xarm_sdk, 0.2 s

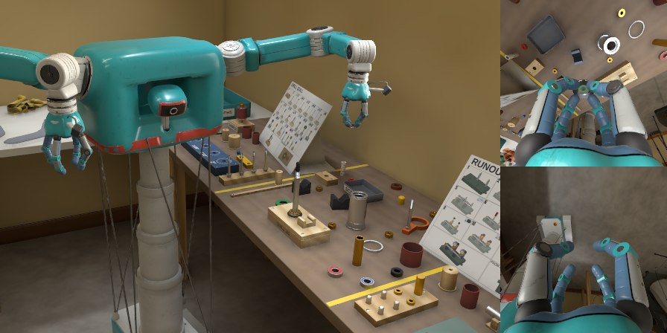R 350 -385 322, -1 0 -100, -72 -70 1, 42, tips 0 -28 123, 28 0 123, 0 28 123, -28 0 123. L 443 454 308, 0 0 -100, 100 -5 0, 20, tips 0 15 123, 17 0 123, 0 -18 123, -18 0 123. Base. Camera 1458 -718 771, -73 56 -38, 60 80 3
right.set_servo_cartesian([349.6, -385.2, 321.6, 179.7, 0.2, -45.9])
right.set_gripper_position(285)
right.move_thumb(0.0, -27.7, 123.0)
right.move_index(27.9, 0.0, 123.2)
right.move_middle(0.0, 28.0, 122.8)
right.move_ring(-27.9, 0.0, 122.9)
left.set_servo_cartesian([443.0, 454.0, 307.7, -180.0, 0.1, 87.3])
left.set_gripper_position(137)
left.move_thumb(0.0, 15.4, 122.7)
left.move_index(17.4, 0.0, 123.4)
left.move_middle(0.0, -18.3, 123.1)
left.move_ring(-18.5, 0.0, 123.1)
base.move(0.0, 0.0, 0.0)

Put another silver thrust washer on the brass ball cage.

right.set_servo_cartesian([349.4, -385.3, 321.6, 179.7, 0.2, -45.9])
right.set_gripper_position(288)
right.move_thumb(0.0, -28.3, 123.3)
right.move_index(27.8, 0.0, 123.3)
right.move_middle(0.0, 28.8, 123.3)
left.set_servo_cartesian([440.3, 409.1, 294.9, -180.0, 0.1, 87.3])
left.set_gripper_position(34)
left.move_thumb(0.0, -9.6, 105.7)
left.move_index(-17.6, 0.0, 96.4)
left.move_middle(0.0, 16.7, 97.1)
left.move_ring(16.6, 0.0, 97.1)
base.move(-0.2, 0.0, 0.0)
